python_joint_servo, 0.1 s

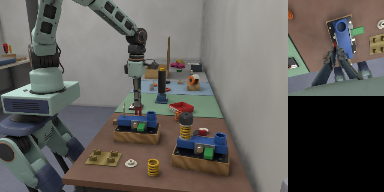R joints -129 -42 -106 124 -52 55 53, 413 55 153, 0 0 -100, 1 -100 0, 5. Torso joints 329. Base. Camera 603 -909 483, -16 94 -29, 99 16 -1
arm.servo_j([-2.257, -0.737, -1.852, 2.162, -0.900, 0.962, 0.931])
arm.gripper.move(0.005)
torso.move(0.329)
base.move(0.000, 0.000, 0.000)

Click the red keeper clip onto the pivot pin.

arm.servo_j([-2.266, -0.740, -1.866, 2.168, -0.916, 0.948, 0.942])
arm.gripper.move(0.000)
